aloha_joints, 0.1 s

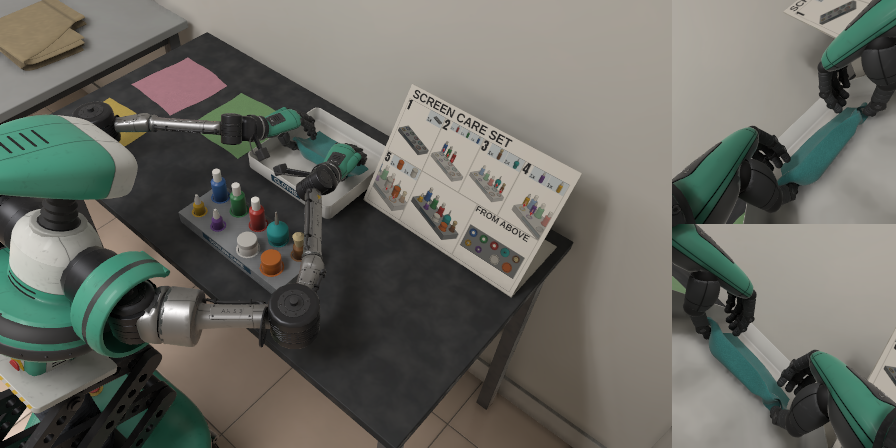R joints 111 59 -85 97 44 -35 46, 758 -219 31, 50 7 -86, 83 24 51, 28, tips 15 26 124, 21 68 125, 4 68 125, -12 69 122, -27 71 110. L joints 111 16 -85 77 30 -48 61, 774 -73 31, 49 -14 -86, -80 31 -51, 28, tips 15 -26 124, 21 -68 125, 4 -68 125, -13 -69 122, -27 -70 110. Torso joints 59. Base. Camera -159 -912 1124, 52 41 -75, 62 -78 1
[1.934, 0.275, -1.485, 1.341, 0.521, -0.844, 1.065, 0.29, 0.015, -0.026, 0.124, 0.021, -0.068, 0.125, 0.004, -0.068, 0.125, -0.013, -0.069, 0.122, -0.027, -0.070, 0.110, 1.937, 1.021, -1.492, 1.699, 0.768, -0.619, 0.801, 0.29, 0.015, 0.026, 0.124, 0.021, 0.068, 0.125, 0.004, 0.068, 0.125, -0.012, 0.069, 0.122, -0.027, 0.071, 0.110, 0.059, 0.000, 0.000, 0.000]

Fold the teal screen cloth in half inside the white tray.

[1.937, 0.289, -1.499, 1.374, 0.513, -0.856, 1.090, 0.30, 0.015, -0.025, 0.124, 0.021, -0.069, 0.125, 0.004, -0.068, 0.125, -0.013, -0.069, 0.122, -0.027, -0.070, 0.110, 1.929, 1.038, -1.490, 1.727, 0.753, -0.626, 0.818, 0.29, 0.015, 0.026, 0.124, 0.021, 0.068, 0.125, 0.004, 0.068, 0.125, -0.012, 0.068, 0.122, -0.027, 0.071, 0.110, 0.061, 0.000, 0.000, 0.000]
